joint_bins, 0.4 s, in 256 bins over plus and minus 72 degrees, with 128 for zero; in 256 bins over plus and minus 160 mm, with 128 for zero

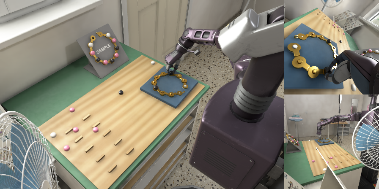R joints 74 62 -100 48 141 -67 -99, 485 -420 42, 0 0 -100, 39 92 0, 10, tips 13 24 104, 13 55 105, 5 38 53, -9 36 47, -18 35 42. Torso joints 581. Base. Camera 18 370 793, 45 -54 -71, -77 -64 0

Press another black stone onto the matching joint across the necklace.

139 132 118 138 129 131 134 55 127 121 129 128 134 128 128 128 129 128 128 128 128 128 128 127 128 128 128
